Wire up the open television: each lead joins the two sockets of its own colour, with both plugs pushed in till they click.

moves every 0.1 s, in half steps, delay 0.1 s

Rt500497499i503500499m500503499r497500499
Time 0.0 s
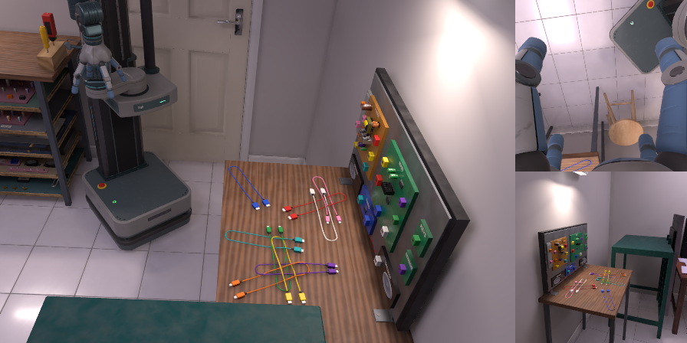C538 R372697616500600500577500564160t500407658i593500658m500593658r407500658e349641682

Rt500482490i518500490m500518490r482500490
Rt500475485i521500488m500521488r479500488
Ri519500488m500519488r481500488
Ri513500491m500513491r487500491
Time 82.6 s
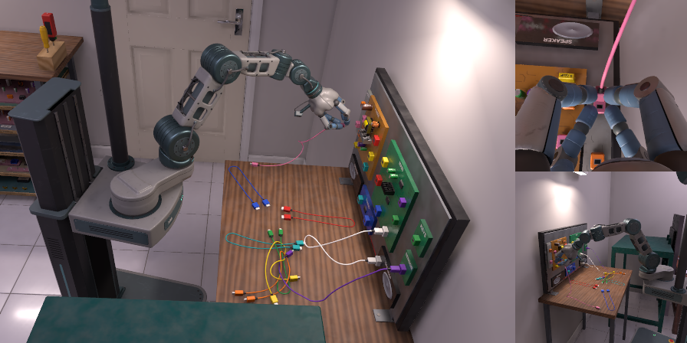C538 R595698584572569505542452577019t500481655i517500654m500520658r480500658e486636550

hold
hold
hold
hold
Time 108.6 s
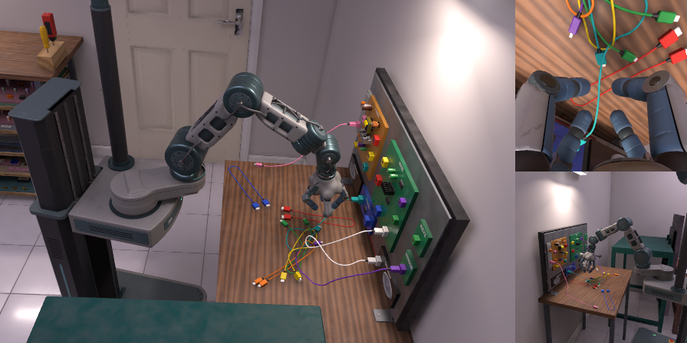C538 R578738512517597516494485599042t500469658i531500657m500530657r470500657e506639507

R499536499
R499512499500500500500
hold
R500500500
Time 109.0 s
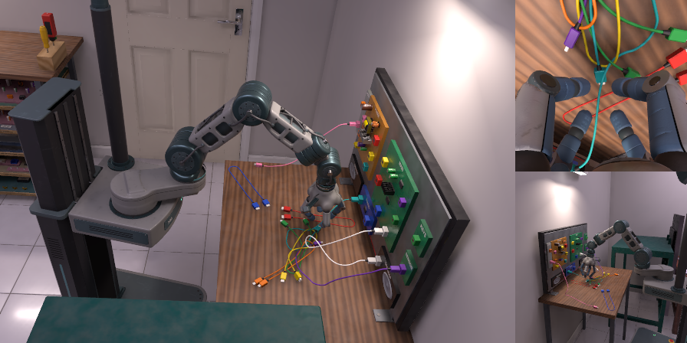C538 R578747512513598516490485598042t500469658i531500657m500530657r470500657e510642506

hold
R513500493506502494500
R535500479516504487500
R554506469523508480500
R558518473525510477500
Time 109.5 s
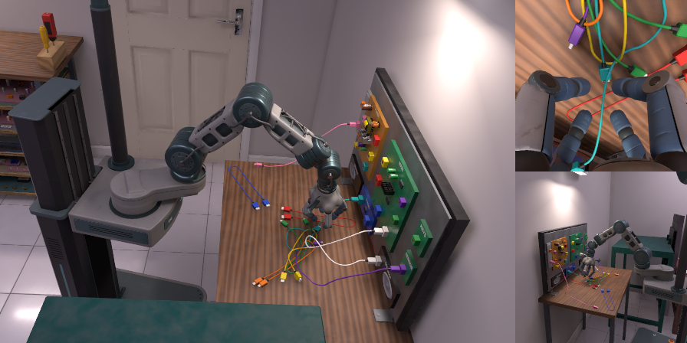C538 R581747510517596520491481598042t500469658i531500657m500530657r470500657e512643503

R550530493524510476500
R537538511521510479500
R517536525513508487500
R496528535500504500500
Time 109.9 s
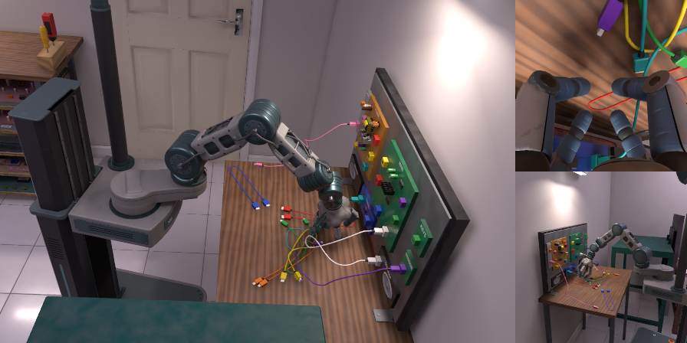C538 R592753508533588534494466594042t500469658i531500657m500530657r470500657e517650494

R480516540489502511500
R472508534484502516500m500501501
R469504525483500517500
R467504521483500517500
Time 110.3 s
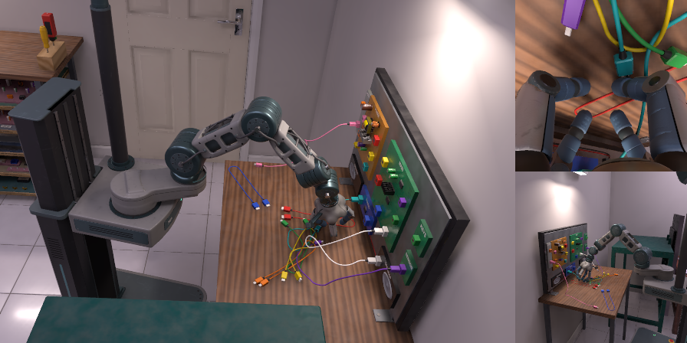C538 R590757515531590530497469595042t500469658i531500657m500530657r470500657e517650501

R472504511483500517500
R476504499483498517500
R482504484484498516500
R486504480487500513500m500501500
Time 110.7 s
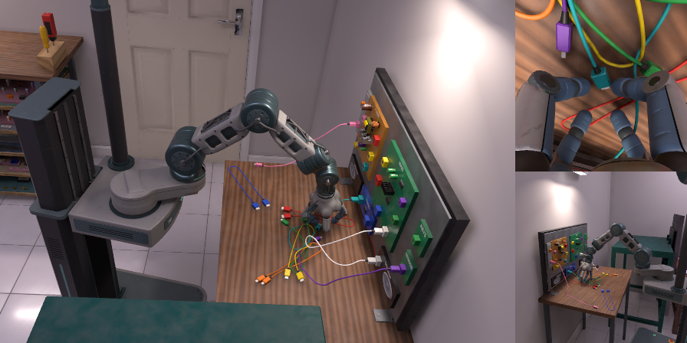C538 R583758517518597518500482598043t500469658i531500657m500531658r470500657e516648508

R490502484490500510500
hold
R500500497
hold
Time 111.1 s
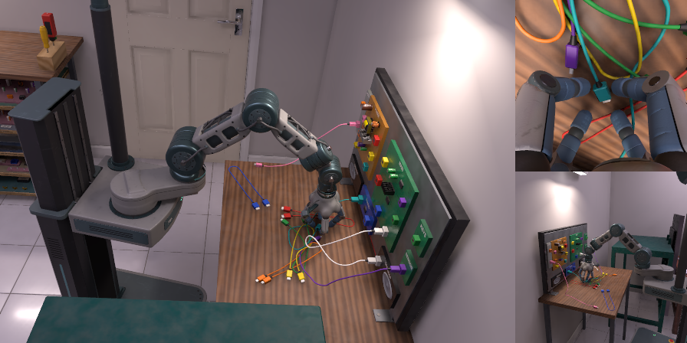C538 R580758514511599511501488599043t500469658i531500657m500531658r470500657e517649509

hold
hold
hold
R500500508500482500500t500505500i496500500m500495500r504500500
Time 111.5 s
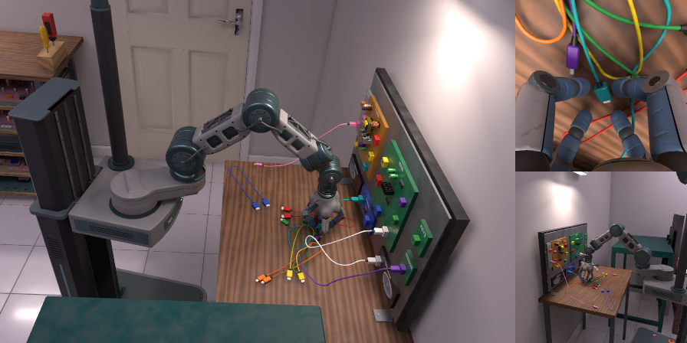C538 R580758514511599511501489599043t500469658i531500657m500531658r470500657e517649509

R500500514500468500500
R500502511500474500500t500505500i496500500m500495500r504500500
R500502506t500505500i496500500m500495500r504500500
Rt500501500i499500500m500499500r501500500
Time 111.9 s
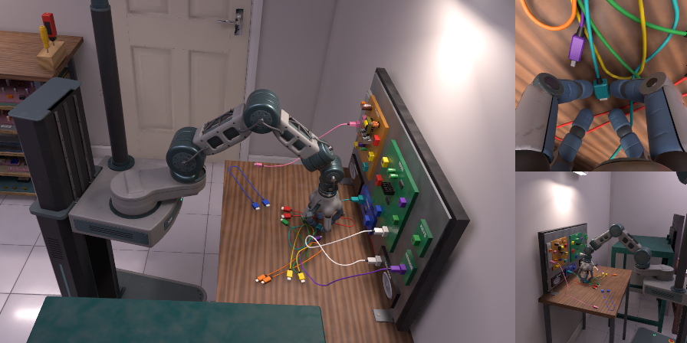C538 R580758516509599513486489598034t500474658i527500657m500527657r473500657e518649509

Rt500508496i488500495m500488495r511500495
Rt500516492i476500489m500477488r523500489
R500500500501502499500t500519490i471500484m500472484r528500485
R506500497503508494500t500518491
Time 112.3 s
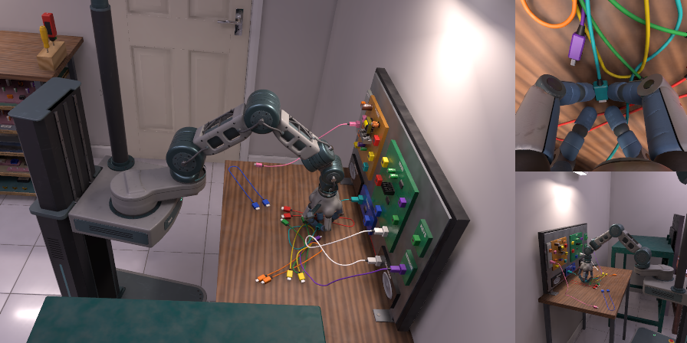C538 R580758516509599513485489598023t500478656i523500656m500520655r479500655e518650509

R514498494506518492500t500516492i476500486m500489493r512500493
R521496490510526487500t500514493i478500488m500491495r509500495
R524496490513528484500t500513494i480500489m500493496r507500496
R524496490513530484500t500512495i481500491m500494497r506500497e492500491
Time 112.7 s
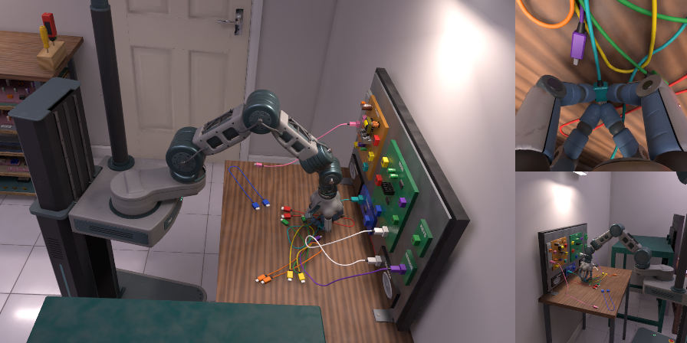C538 R583758515516597515496485599010t500479656i521500656m500509650r490500651e517649507

R523498492511528486500i483500491m500495497r505500497
R521500493511528486500t500511495i484500492m500496498r505500498
R521500490511528486500t500510496i485500493m500497499r503500499
R520498492510524487500t500509497i487500494m500499500r502500500
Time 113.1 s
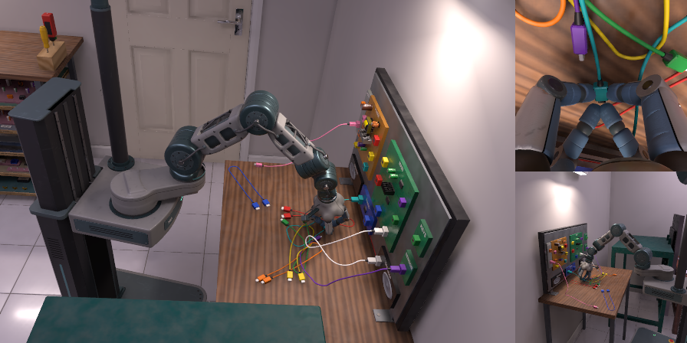C538 R588758513530593519514476596011t500479656i521500656m500509651r489500651e516649506

R514500494507518490500t500508497i488500495r501500500
R508500497506510494500t500507497i490500496m500501501r499500500
Rt500506498i492500497m500503502r498500501
Rt500504499i494500498m500505503r496500502
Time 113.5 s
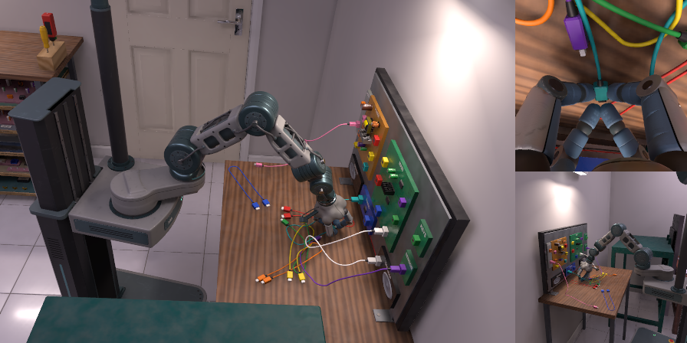C538 R592757512539590520525469592013t500479657i522500656m500511652r488500653e515649505

Rt500503500i496500499m500506503r495500503
Rt500503499i497500499m500506502r494500502
Rt500501499i498500499m500501500r499500500
R500498500t500500499i499500499m500497498r503500498
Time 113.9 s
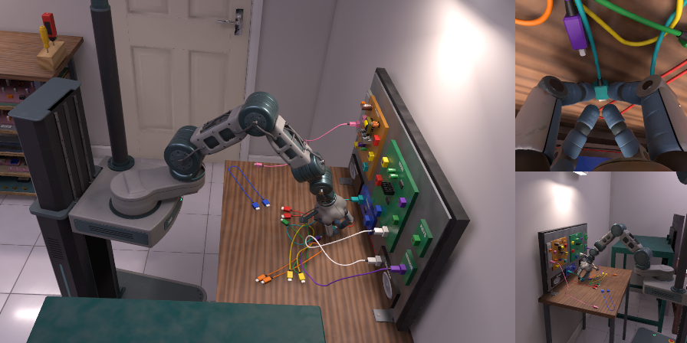C538 R592757512539590520525468591019t500478658i523500657m500516655r483500655e515649504

Rt500498500i502500500m500498499r502500499
R500496500t500496500i504500500m500501499r498500499
R499496499503500494500t500493500i507500500m500509501r492500501
R494496497507498484500t500493500i507500500m500512502r489500502
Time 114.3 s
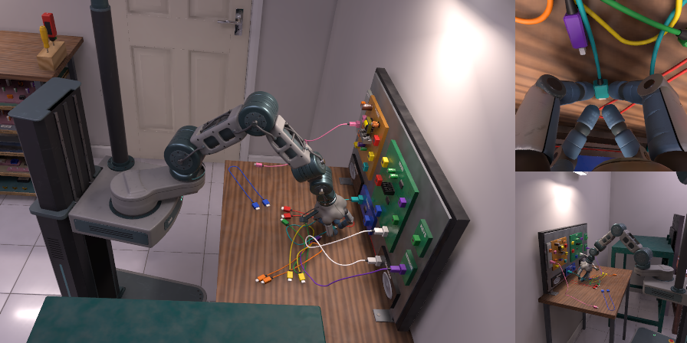C538 R592757512539590520525468591020t500476657i526500657m500515654r484500654e515649504

R492496494511494477500t500496500i503500500m500511503r490500503
R493496496514494475500m500508502r493500502
R493498496514494475500m500505502r495500502
R492502497514494475500
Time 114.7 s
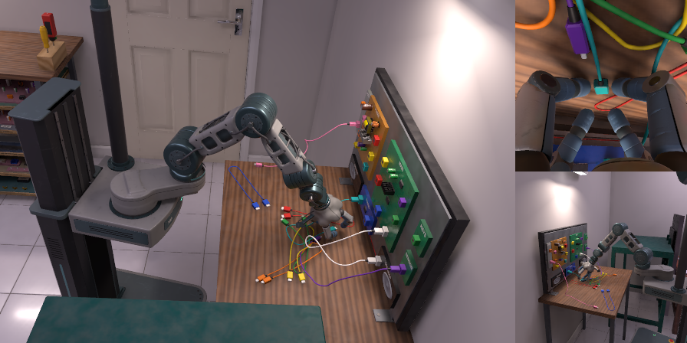C538 R591756512551582527518459589038t500470657i531500657m500527656r473500656e514648499

R492502494514494475500
R492504494516494476500
R493502496511494480500
R497502497507498490500
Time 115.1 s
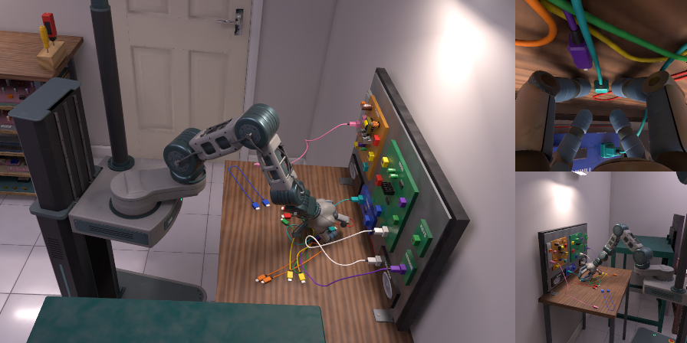C538 R590756511563568537505448585041t500470657i530500657m500530657r470500657e515651490

hold
hold
hold
R497502500500494500500t500504500i496500500m500495500r505500500
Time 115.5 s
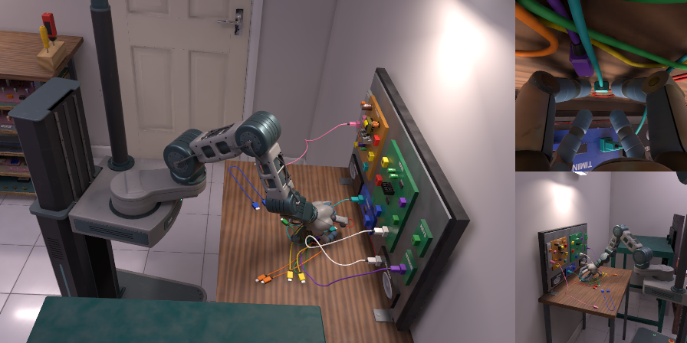C538 R589756511566564540502445584040t500470657i530500657m500530658r470500657e515653487

R496504501499492499500
R497506500499494499500t500504500i496500500m500495500
R499506501t500504500i496500500m500495500r505500500
Rt500504501i496500501
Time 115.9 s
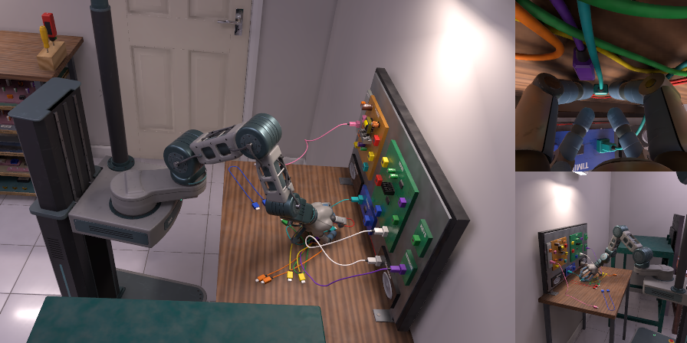C538 R589757511564564542498446584031t500475657i525500657m500525658r475500657e516654485

R500506500t500499501i500500501
Rt500511494i482500491m500481490r519500490
R503508500t500522486i466500477m500465476r534500477
Rt500523486i466500477m500467477r532500477
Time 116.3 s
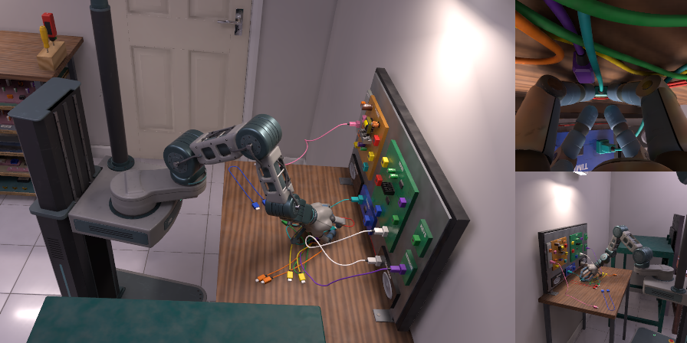C538 R589757511564564542498446584017t500479656i521500656m500514654r486500654e516655485

R500504500t500520489i469500480m500479486r520500486
R500504500t500521489i468500480r520500487
Rt500521488i467500479m500479485r520500486
R500506500i468500479m500479485
hold
Rt500520490i469500481m500481487r519500487
hold
Rt500519490i470500482r518500488
hold
Ri471500482m500482488r517500488
Rt500518491i472500483m500483489r517500489
hold
Ri473500484r516500490
Rm500484489
Rt500516493m500511506r489500506
hold
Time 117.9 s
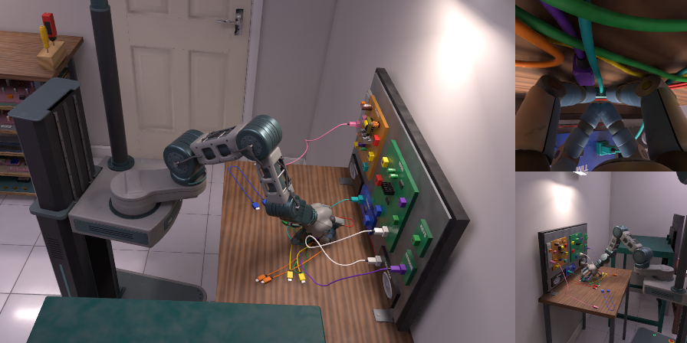C538 R589758511565564542498446584010t500480655i520500655m500509651r491500651e516655485

hold
hold
hold
hold
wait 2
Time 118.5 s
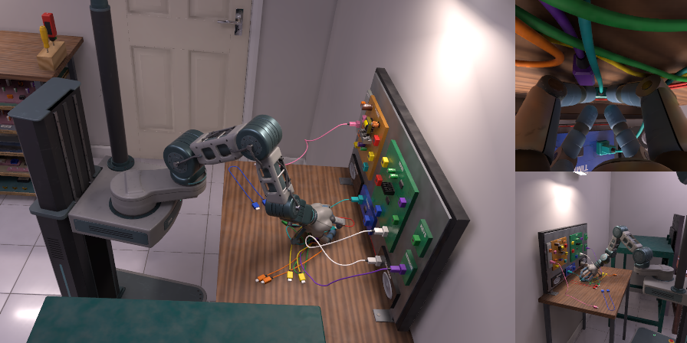C538 R589758511565564542498446584021t500480656i520500656m500519657r480500657e516655485

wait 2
R500474500
R500440503500502503500
R497410511500506503500
R494404525499512504500
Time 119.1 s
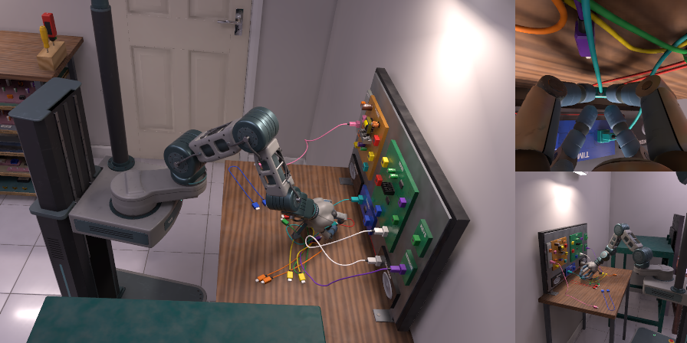C538 R589749511564564541500446584021t500479656i520500656m500519657r480500657e513650487

R489412551494526506500
R480420576493542507500
R470420586494548500500
R470418581497548489500
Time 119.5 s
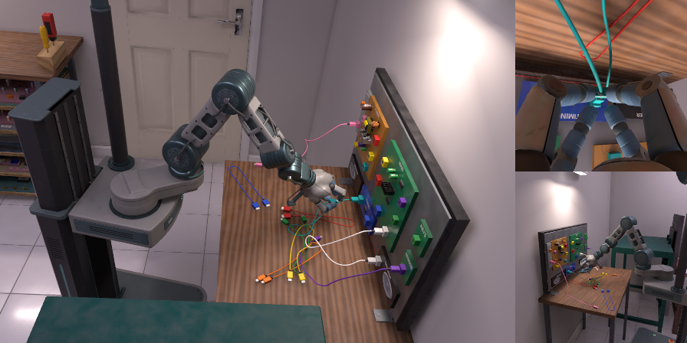C538 R586731523569568525520449584021t500479656i520500656m500519657r480500657e497635507

R476416569503544480500
R489420562506538477500
R524442544504524482500
R558470524503514489500
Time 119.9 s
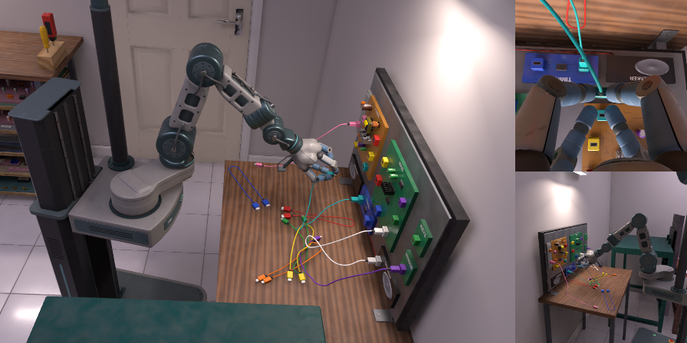C538 R582714536581558505536443574021t500479656i520500656m500519657r480500657e477628529

R572490510
R561496504
R533498501
R511500500
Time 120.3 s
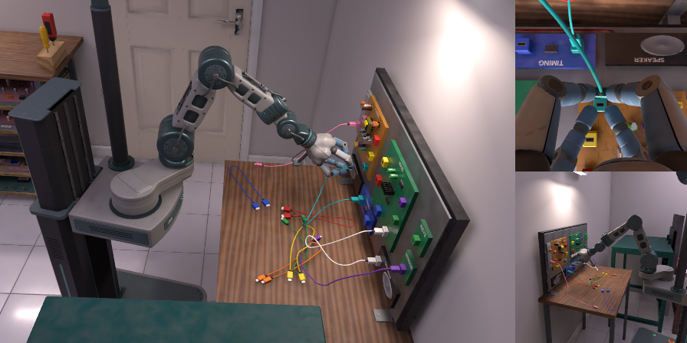C538 R594712538583555502537441572021t500479656i520500656m500519657r480500657e483631532

hold
hold
hold
hold
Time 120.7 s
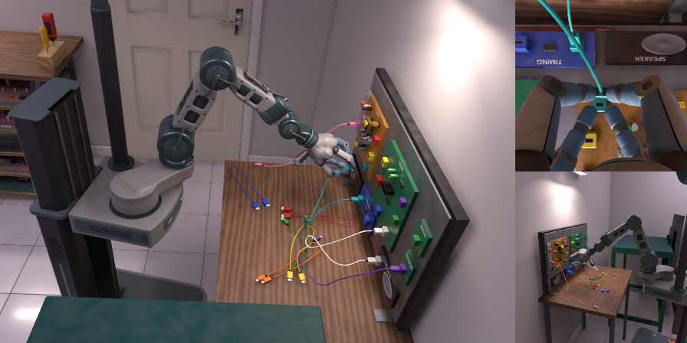C538 R596712538583555502537441572021t500479656i520500656m500519657r480500657e484632532

hold
hold
R516490499499500493500
R528480497497502486500
R533482499497502489500
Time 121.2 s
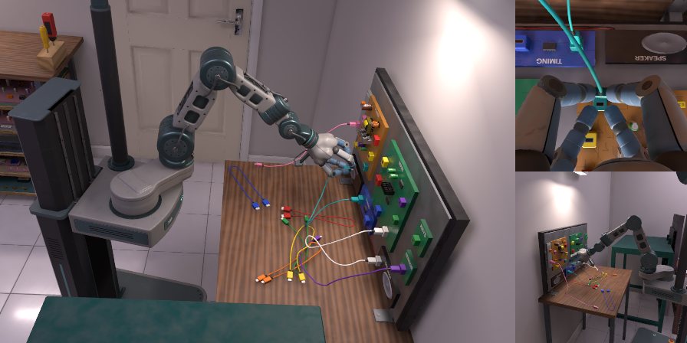C538 R597711538584554502536441572021t500479656i520500656m500519657r480500657e485632533

R525490503497500494500
R517496500e510510507
R511500500
R507500501
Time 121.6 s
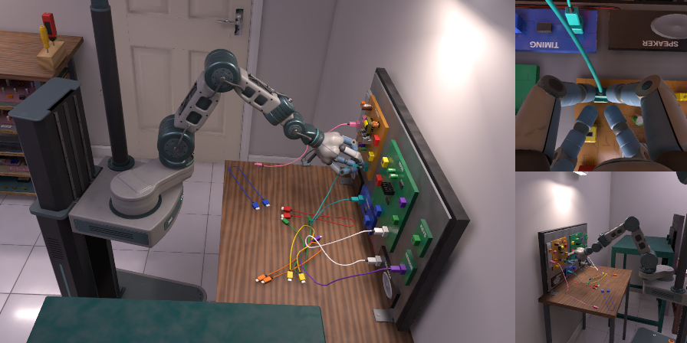C538 R602709538587549500533440573021t500479656i520500656m500519657r480500657e488634534

R507500499
R507500499
R507498499
R510498499
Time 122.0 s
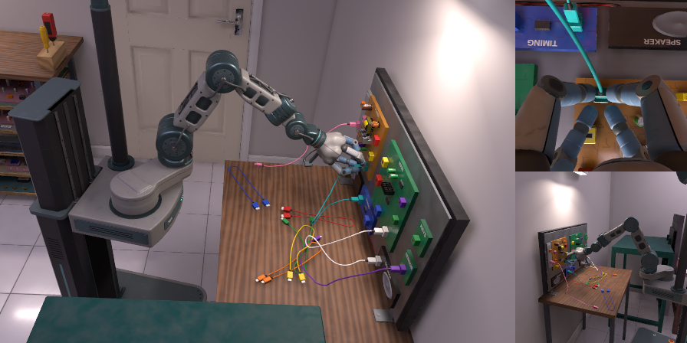C538 R604709538587549501533440573021t500479656i520500656m500519657r480500657e489635534

R511496500
R514496500
R517498500
R520498500
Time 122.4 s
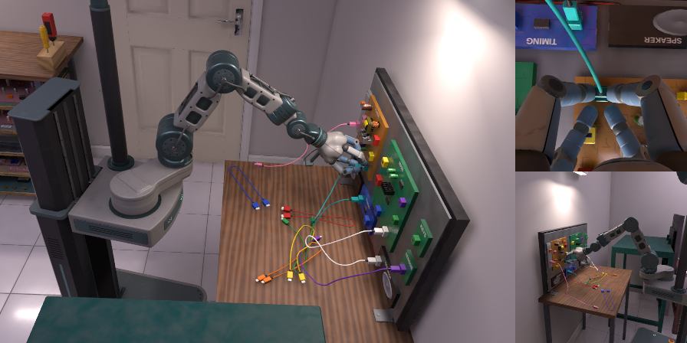C538 R604708538587549500533441573021t500479656i520500656m500519657r480500657e489635534

R520498500
R517498500
R520498500
R520498500
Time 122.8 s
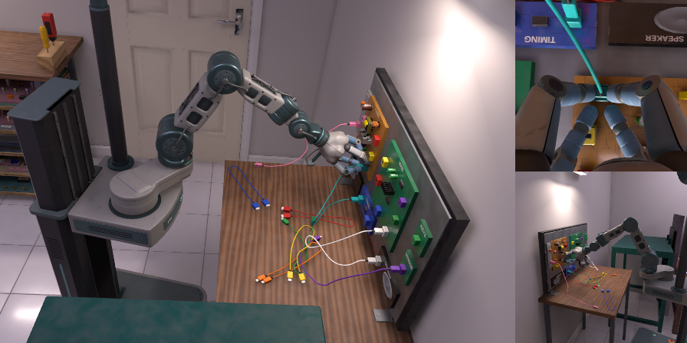C538 R606708538587550500534441573021t500479656i520500655m500519657r480500657e490635534

hold
hold
R507500499t500508496i486500493
R497500500t500499500i500500501
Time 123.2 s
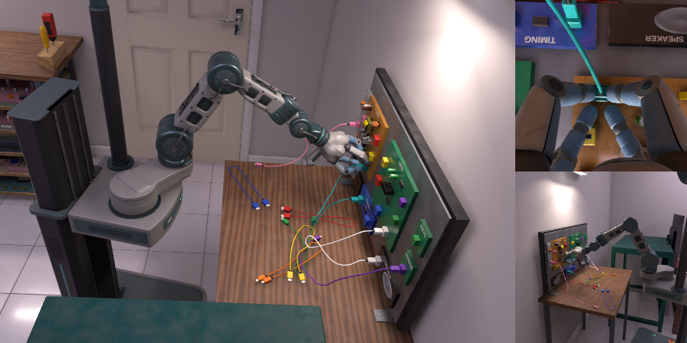C538 R606708538586550500534441573021t500479656i520500655m500519657r480500657e490635534

R494502500t500498500i502500500m500502500r498500500
R490500499t500496500i504500500m500505500r495500500
R470494499t500491500i509500500m500512500r489500500
R443482500t500490500i511500500m500511500r490500500
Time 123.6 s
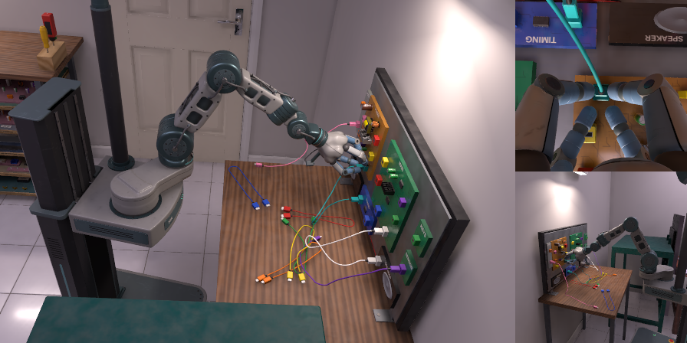C538 R604708538587549500533440573028t500475656i525500656m500522657r477500657e489635534

R424464500t500494501i508500501r492500500
R418458500501502501500i503500501
R414474507507510513500
R414502515511518525500
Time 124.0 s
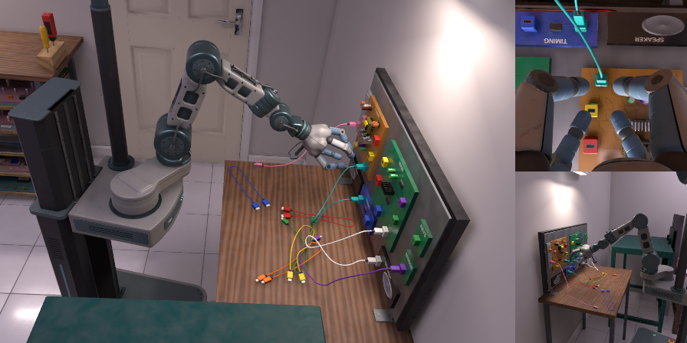C538 R588701538587550500535440572045t500468657i533500657m500532657r468500657e475629534

R425538521514526537500
R438568523514532542500
R441580520511540542500
R436576518507546538500
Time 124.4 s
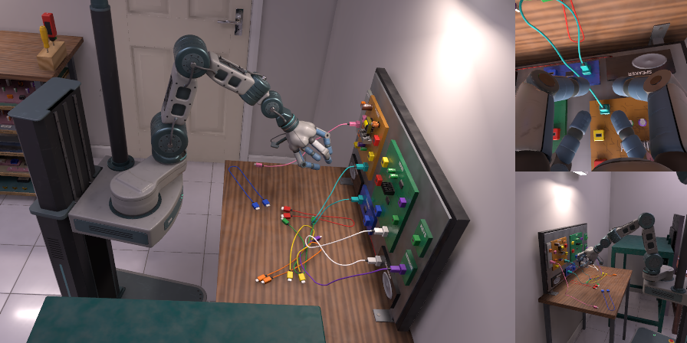C538 R573711542570571491562446557045t500468657i532500657m500532657r468500657e466627538

R428568515501550530500
R425562510496554521500
R424554506490556513500
R422546501487558504500
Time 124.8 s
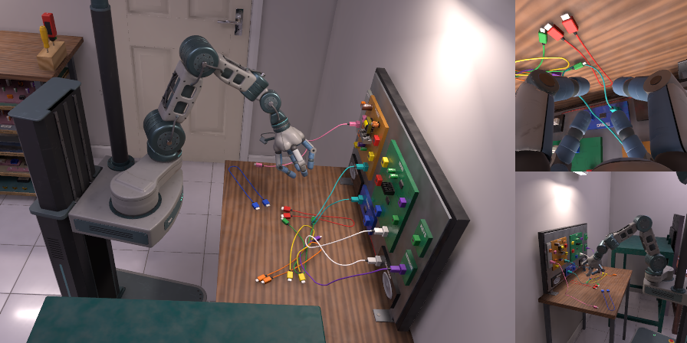C538 R557726544548582469587460528045t500468657i532500657m500532657r468500657e470631548

R422538498484558496500
R422534496483556489500
R425538496482552482500
R431544496482546479500
